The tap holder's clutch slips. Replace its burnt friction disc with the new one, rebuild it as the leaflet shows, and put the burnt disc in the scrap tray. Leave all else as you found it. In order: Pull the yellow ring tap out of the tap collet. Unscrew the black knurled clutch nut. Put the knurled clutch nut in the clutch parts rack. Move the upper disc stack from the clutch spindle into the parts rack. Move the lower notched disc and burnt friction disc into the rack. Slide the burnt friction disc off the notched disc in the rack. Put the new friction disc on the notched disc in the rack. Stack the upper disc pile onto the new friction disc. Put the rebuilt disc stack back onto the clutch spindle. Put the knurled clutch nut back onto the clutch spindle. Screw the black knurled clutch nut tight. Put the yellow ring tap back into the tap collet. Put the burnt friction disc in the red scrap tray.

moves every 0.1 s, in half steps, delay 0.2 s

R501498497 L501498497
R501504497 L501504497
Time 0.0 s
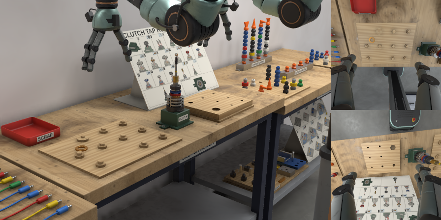C519 R546578656500600500432500427126t500425646i512574647m488574647e601546604 L463579574500600500568500574126t500575645i512426647m488426647e518543521

R501516497e498516501 L501516497e498516501
R503528498e497532502 L502528499e497532502
R502530499e497534502 L502530499e497534502
R500516500e497518502 L502516499e497518502
hold
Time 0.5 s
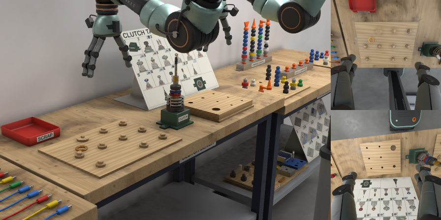C519 R546584656500600500432500426126t500425646i512574647m488574647e601551604 L463585574500600500568500574126t500575645i512426647m488426647e518549521

hold
hold
R502498496 L501498497
hold
R501492497505500504500t500508500i500492500m500492500 L499500498500504500500t500492500i500509500m500509500
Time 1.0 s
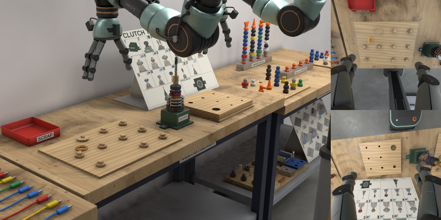C519 R546585656500600500432500426126t500425646i512574647m488574647e601552604 L463585574500600500568500574126t500575645i512426647m488426647e518549521

R502478496511500510500t500512500i500488500m500488500 L499502498500512500500t500488500i500512500m500512500
R502464496517502515500t500511500i500489500m500489500 L499504498500526500500t500489500i500511500m500511500
R501452494521504518500t500509499i500490499m500490499 L499508498500542500500t500491500i500511500m500511500
R494456490515514516500t500507500i500489500m500489500 L496512498502554499500t500493500i500511500m500511500
R482476487505528511500t500506500i500489500m500489500 L494514499502560499500t500494500i500511500m500511500
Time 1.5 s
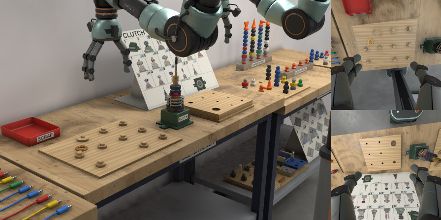C519 R546578656490599512431502428105t500438646i512560647m488560647e606554601 L463587574500600499581500559106t500562646i512439647m488439647e518549521

R471494485495542508500t500506500i500488500m500488500 L493514500500564500500t500494500i500511500m500511500
R462500482490554506500t500507500i500489500m500489500 L493516500500564500500t500494500i500511500m500511500
R458500479488562508500t500507500i500489500m500489500 L494516499500564500500t500493500i500511500m500511500
R459502477488564508500t500508500i500488500m500488500 L494514499503566501500t500492500i500511500m500511500
R460500475488564508500t500508500i500488500m500488500 L496512498503562501500t500491500i500512500m500512500
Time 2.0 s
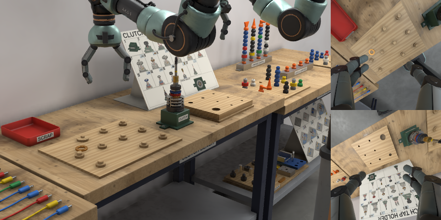C519 R537575652488598513407493463078t500448646i512544647m488544647e597554596 L461592575500600499600500503079t500553646i512456647m488456647e516549520

R460500475487564506500t500509500i500488500m500488500 L498512497500558500500t500491500i500505500m500505500
R463500479489562505500t500509500i500488500m500488500 L496510498500546500500t500491500i500505500m500505500
R464502480491558504500t500509500i500488500m500488500 L497506499500532500500t500491500i500504500m500504500
R470500483493546504500t500512500i500494500m500494500 L500502500500518500500t500497500i500501500m500501500
R480498487495532503500t500512500i500495500m500495500 Lt500493498i500508498m500508498
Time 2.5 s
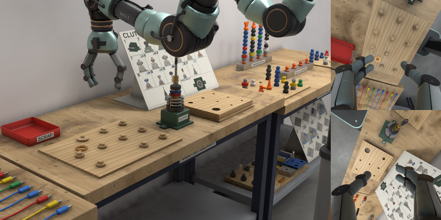C519 R526576646489599509403488522048t500461646i512526647m488526647e586551591 L459595575500600500590500456056t500540646i512467647m488467647e515549519

R491500494497518502500t500512500 Lt500496500i500502500m500502500
Rt500503499i500495499m500495499 Lt500495500i500501500m500501500
Rt500512496i500489497m500489497 Lt500491499i500505500m500505500
Rt500503499i500498499m500498499 Lt500498500i500499500m500499500
Rt500511497i500495498m500495498
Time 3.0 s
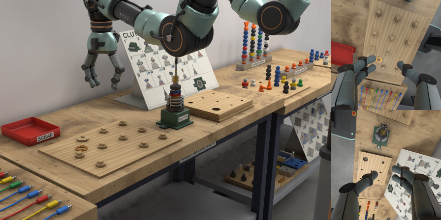C519 R523576645489599508408487538027t500474645i512518646m488518646e583550590 L459595575500600500589500454044t500532645i512471647m488471647e515549519

Rt500499502i500505502m500505502
hold
R504496495 L502496496
hold
Ri500501500m500501500
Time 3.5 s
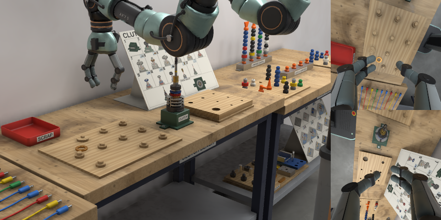C519 R523576644489599508408487538024t500478645i512520647m488520647e583550590 L459595575500600500589500454045t500532646i512470646m488470646e515549519

hold
hold
B497500505
B490501519
B482501536
B477501546
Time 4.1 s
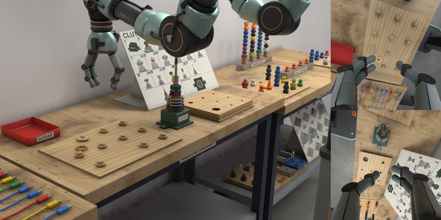C519 R522577643489599508408487537026t500478646i512521647m488521647e583550588 L459595573500600500589499455045t500532646i512470646m488470646e516549516

B476501546
B482501534
B492500516
R497504512
hold
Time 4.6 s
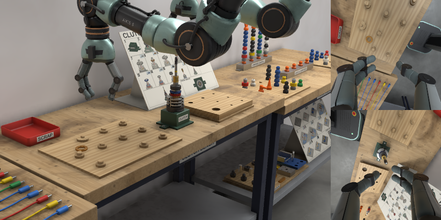C519 R514575622488599507404486523026t500478646i512521647m488521647e580550580 L461594544500600501595500468045t500532646i512470646m488470646e524549499

hold
hold
hold
hold
hold
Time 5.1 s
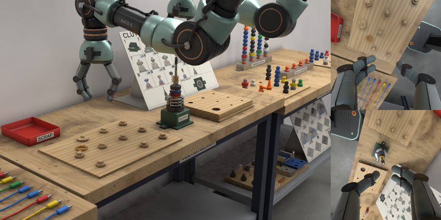C519 R512576625488599506404487523026t500478646i512521647m488521647e580551580 L460595546501600500595499468045t500532646i512470646m488470646e524549500

hold
hold
R498508501498500496500t500501500i500499500m500499500 L500498500500506500500
R501514497497500493500t500504499i500496499m500496499 L504496498500516500500
R499526498493500490500t500501500i500499500m500499500 L504496498500528500500
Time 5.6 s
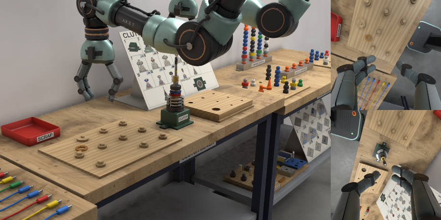C519 R512577625488599506404487523026t500478646i512521647m488521647e580550580 L460595546501600500595499467045t500532646i512470646m488470646e524549500

R498538501493500488500t500501500i500499500 L504498498500540500500
R498548501495500489500 L501498502500550500500
R498552501497500493500 L500498504500558500500
R500542500498500495500 L501496502501554502500
R504528498 L502496499501546502500
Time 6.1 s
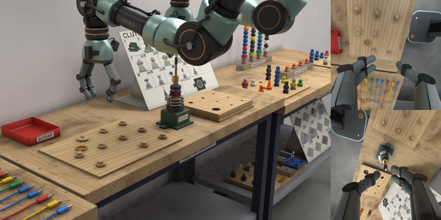C519 R512587625498600501403498524022t500480645i512519647m488519647e578548583 L460595546501600500577499436045t500532646i512470646m488470646e524549500

R504512498 L502498499500532500500
L502498499500520500500
R502498499
L502498499
hold
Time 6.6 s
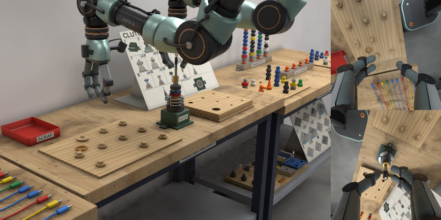C519 R512592625500600500403500524022t500480645i512519647m488519647e578549583 L460595547500600500552500415045t500532646i512470646m488470646e524549501

hold
R503498497t500505500i500495500m500494500 L502498499500508500500
L504498498502516499500
Rt500505500i500495500 L502498499502530499500
Rt500505500i500494500m500494500 L501498497500542500500
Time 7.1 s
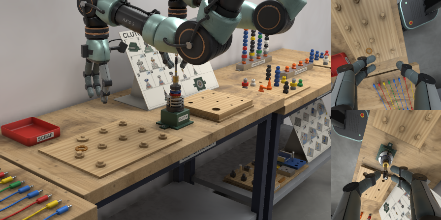C519 R512593625500600500403500524016t500483645i512516647m488516647e578549583 L460595547500600500547500412045t500532646i512470646m488470646e524549500

Rt500505500i500495500m500494500 L501498497500550500500
Rt500505500i500494500m500494500 L502498499500556500500
Rt500505500i500494500m500494500 L502498499500558500500
Rt500505500i500499500m500495500 L502496499500556500500
Rt500505500i500500499 L504496498500556500500
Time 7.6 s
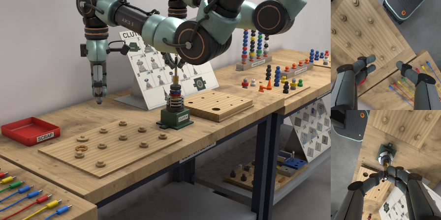C519 R512593625500600500403500524002t500490645i512510647m488508647e578549583 L460595547500600500500500400045t500532646i512470646m488470646e523549500

Rt500506497i500493497m500495497 L504498498501558502500
Rt500511494i500486494m500491495 L502498499501558502500
Rt500508495i500488495m500494496 L502498499500556500500
Rt500506497i500489496m500496498 L502498499500556500500
Rm500497499 L501498497500558500500
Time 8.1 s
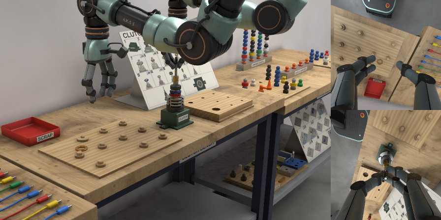C519 R512593625500600500403500524000t500494645i512509647m488502645e578549583 L460594547500600500449500414045t500532646i512470646m488470646e524549500

Ri500490497 L503498497500556500500
R504496498500504500500 L504498498500556500500
R505494498500520500500 L502498499500556500500
R505492498500538500500 L502498499500556500500
R505492496500548500500 L502498499500558500500
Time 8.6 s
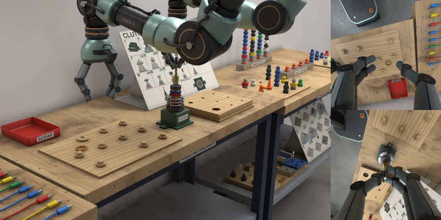C519 R512592625500600500405500530000t500493645i512508647m488502645e579549583 L460595547500600500412500453045t500532646i512470646m488470646e524549501

R505490496500552500500t500509496i500489495m500495498 L504498498500556500500
R505490496500554500500t500511494i500488494m500494497 L503496497500556500500
R505488496500554500500t500513494i500487494m500493497 L503496497502556499500
R504488494500556500500t500514492i500486493m500492496 L501498497503554501500
R503488492500552500500t500514492i500487494m500490495 L501498497501546502500
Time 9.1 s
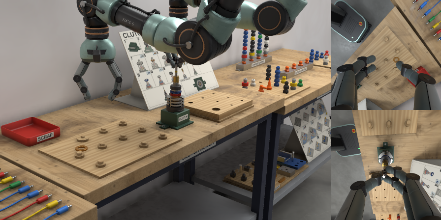C519 R513591624500600500431500572000t500495644i512505646m488501645e579549582 L460595547500600500400500506045t500532646i512470646m488470646e524549500

R503490492500548500500t500514492i500488494 L503498497500536500500
R502488495500542500500m500489494 L502498499500522500500
R502484495500534500500 L502498499500510500500
R502482495501524502500
R500482496501512502500
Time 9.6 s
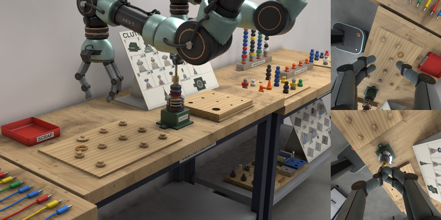C519 R513589624501600500467500594000t500497643i512502645m488501645e579549582 L460595547500600500406500534045t500532646i512470646m488470646e524549500

R500484496
R500486496501500502500t500508496i500493497m500493497
Rt500503499i500497499m500497499
hold
hold
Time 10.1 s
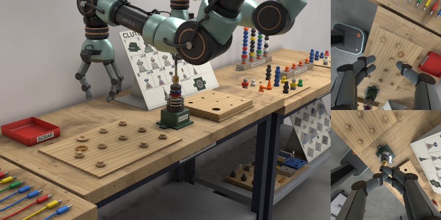C519 R513585623499600501472499596000t500497643i512502645m488502645e578549581 L460595547500600500406500534045t500532646i512470646m488470646e524549500

Rt500502499i500498499m500497499
R501498497t500495500i500506500m500505500
Rt500486502i500514501m500514501
Rt500483502i500516501m500516501
Rt500483502i500513501 L501498497
Rt500490501
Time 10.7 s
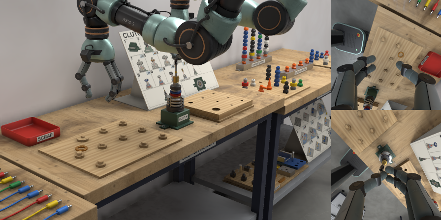C519 R513585623499600501472499596008t500487644i512513646m488512646e578549581 L460595547500600500406500534045t500532646i512470646m488470646e524549500

Rt500497500m500503500
Rt500501500
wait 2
R503502501500484500500
R503506501499464498500
R503512501499446498500
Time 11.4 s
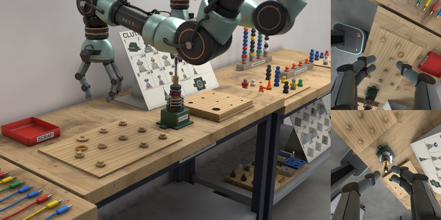C519 R513585623499600501471499596023t500479645i512520647m488519646e578549581 L460595547500600500406500534045t500532646i512470646m488470646e524549500

R502514504500432500500
R500516504500426500500
R499516503500424500500
R498512501501430502500
R498512501501440502500
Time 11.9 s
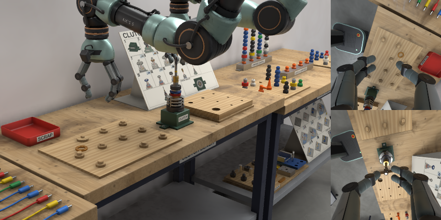C519 R513590624500600500422500563023t500479645i512520647m488519646e579549583 L460595547500600500406500534045t500532646i512470646m488470646e524549500

R500508500500456500500
R502504499500474500500
R502500499500488500500
hold
hold
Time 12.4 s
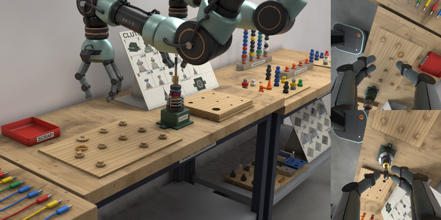C519 R512592624500600500403500525023t500479645i512520647m488519646e579549583 L460595547500600500406500534045t500532646i512470646m488470646e524549500

R502498499
Rt500504500i500496500m500496500
Ri500495500m500495500
R501498497t500504500i500495500
Rt500504500i500495500m500495500
Rt500504500i500495500m500495500
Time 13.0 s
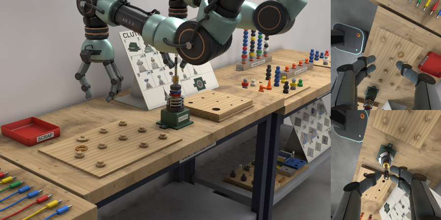C519 R512592624500600500403500524015t500483645i512516647m488515646e579549583 L460595547500600500406500534045t500532646i512470646m488470646e524549500

Rt500504500i500495500m500495500
Rt500504500i500495500m500495500
Rt500504500i500495500m500495500
Rt500504500i500499500m500495500
Rt500504500m500495500
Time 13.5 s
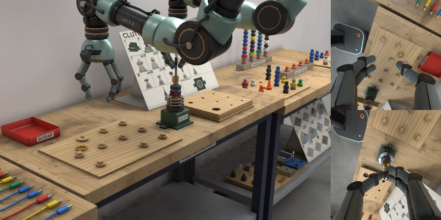C519 R512592624500600500403500524003t500489645i512510647m488509647e579549583 L460595547500600500406500534045t500532646i512470646m488470646e524549500

Rt500502500
Rt500505497i500492497m500496498
Rt500510495i500487495m500493496
Rt500507496i500490496m500496497
hold
Rt500507497i500491496m500498499
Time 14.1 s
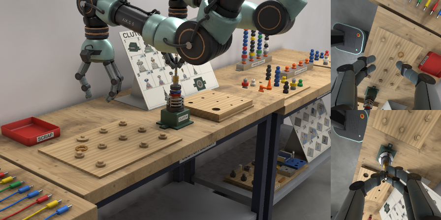C519 R512593624500600500403500524000t500492644i512509647m488502645e579549583 L460595547500600500406500534045t500532646i512470646m488470646e524549500

R504496498502502499500i500490496m500497499
R503494497502518499500
R503492497500538500500t500508497
R505490496500548500500t500508496
R505490498500552500500t500510495i500488495m500495498
R505490496501554502500t500512494i500487494m500494497
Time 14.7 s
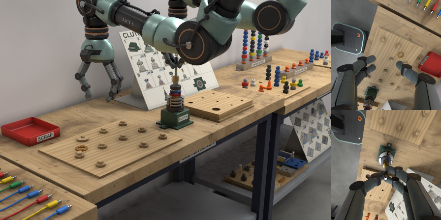C519 R512592624500600500409500542000t500492645i512509647m488501645e579549582 L460595547500600500406500534045t500532646i512470646m488470646e524549500

R505488496501554502500t500514493i500485493m500493496
R504486494500554500500t500516492i500484493m500492496
R504484494500554500500t500516491i500484492m500492495
R503482497500550500500i500483492m500491495
R503484497500544500500m500491496
